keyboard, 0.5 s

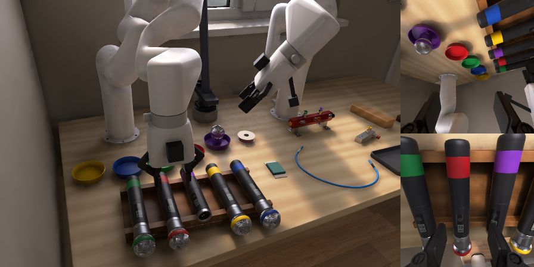R -47 467 560, 4 100 -6, 96 -2 29, 58. L 140 355 766, -61 79 3, -13 -7 -99, 72. Camera 585, 2 52 85, 100 -4 0

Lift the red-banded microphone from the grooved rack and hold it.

R> a11 f14 s4 i1 L> d34 r27 s74 k5 e6 j13
